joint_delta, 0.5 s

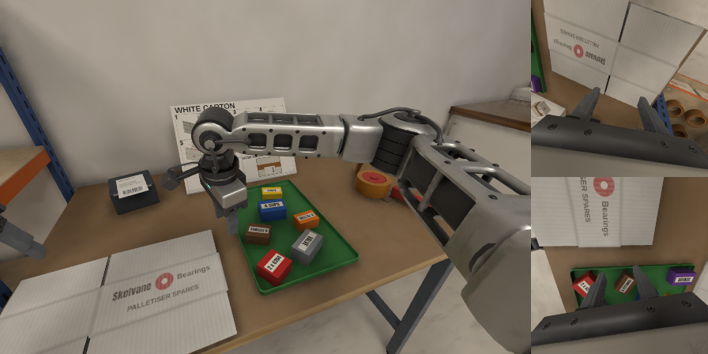R joints 93 37 -89 98 -95 91 -35, 483 -152 119, 13 -5 -99, 99 11 12, 47. L joints 95 48 -86 94 99 -81 44, 504 182 160, 14 -26 -95, 6 96 -26, 67. Torso joints 324. Base. Head -29 30. Camera 119 -44 442, 75 -42 -50, -49 -87 0

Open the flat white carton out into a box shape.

R480505503518482490727476 L457570513523489564435470 B500500500
